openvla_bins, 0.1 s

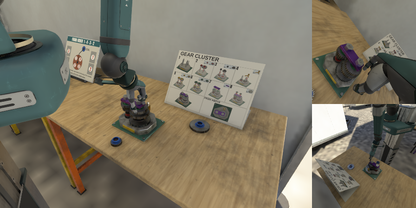R -67 8 700, 10 86 50, 41 -49 77, 34, tips 16 15 125, 16 83 126, 6 44 74. Base. Camera 529, -2 -85 -53

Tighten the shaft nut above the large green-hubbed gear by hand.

129 126 132 127 125 124 75 128 128 128 128 128 128 128 128 128 128 128 128
